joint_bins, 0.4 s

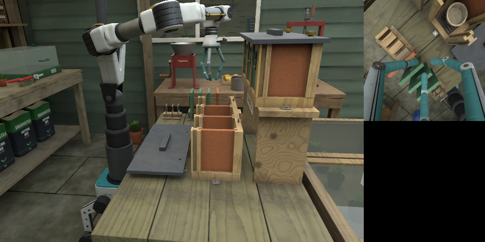R joints 109 28 -98 87 -81 96 40, 546 -76 236, 3 -14 -99, -95 -30 2, 32, tips 0 -23 200, 20 11 200, -19 11 199. Torso joints 338. Base. Camera 525 -1364 500, -10 93 -36, 100 9 -2

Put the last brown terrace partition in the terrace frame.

119 99 118 95 128 122 170 46 128 128 128 128 128 128 128 128 128 128 128 128 128
